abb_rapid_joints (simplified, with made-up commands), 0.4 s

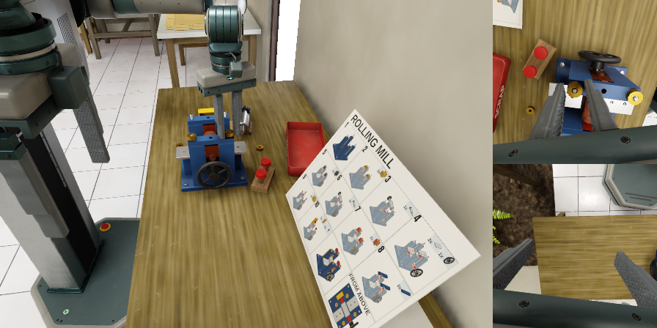R joints 12 108 6 126 -65 93 -144, 368 -477 1139, 0 0 -100, 0 100 0, 128. L joints 90 6 -88 96 90 -92 -154, 535 -89 980, 0 0 -100, -90 -44 0, 31. Torso joints 712. Base. Camera 593 -789 1424, -1 79 -62, 100 2 0
T_ROB_R: MoveAbsJ [11.6,108.0,5.6,125.9,-65.4,93.3,-144.4], v10, fine, tool0;
T_ROB_R: g_MoveTo 128.0;
T_ROB_L: MoveAbsJ [89.7,5.7,-87.6,95.7,89.9,-92.3,-153.7], v10, fine, tool0;
T_ROB_L: g_MoveTo 30.7;
Set_torso [712.1];
Set_base [0.0,0.0,0.0];

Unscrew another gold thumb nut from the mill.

T_ROB_L: MoveAbsJ [89.7,5.6,-87.5,95.5,89.9,-92.4,-154.9], v10, fine, tool0;
T_ROB_L: g_MoveTo 17.7;
